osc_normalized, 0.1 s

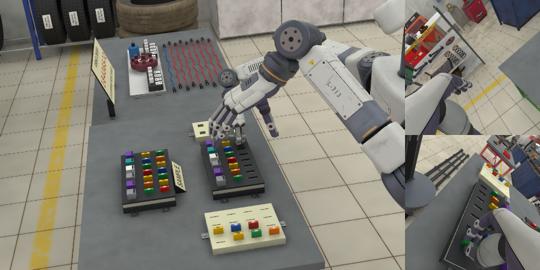R 470 -465 907, 1 3 -100, -6 100 2, 2, tips 15 38 124, 24 55 126, 7 56 125, -10 43 56, -22 41 51. L 499 305 1366, 0 0 -100, -100 0 0, 96, tips 15 12 123, 21 -106 124, 4 -106 125, -13 -107 122, -28 -104 102. Base. Camera 563 1287 1922, 2 -87 -49, -100 3 -8

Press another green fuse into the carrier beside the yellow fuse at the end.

[0.000, 0.001, 0.019, 0.000, 0.000, 0.000, 1.00, -0.017, -0.132, 0.057, -0.010, 0.066, 0.026, 0.008, 0.056, 0.031, 0.000, 0.000, 0.000, 0.000, 0.000, 0.000, 0.000, 0.000, 0.000, 0.000, 0.000, 0.000, -1.00, 0.000, 0.000, 0.000, 0.000, 0.000, 0.000, 0.000, 0.000, 0.000, 0.000, 0.000, 0.000, 0.000, 0.000, 0.000, 0.000, 0.000, 0.000]
